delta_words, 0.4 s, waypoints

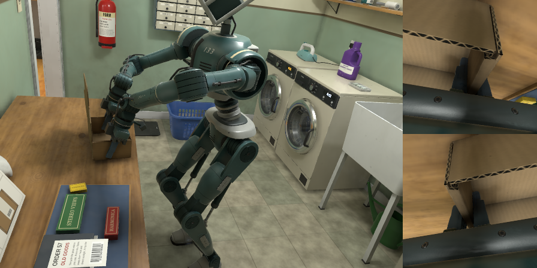R -324 627 1206, -33 94 -13, 38 0 -93, 11. L -253 635 1008, -32 94 -14, 37 -1 -93, 9. Base. Camera 1463, 6 45 89, 99 -14 0

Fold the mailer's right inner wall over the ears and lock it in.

R right 1 down 10 tipaway 1 close 2 L left 1 up 1 away 2 tipaway 1 close 4 B500500500
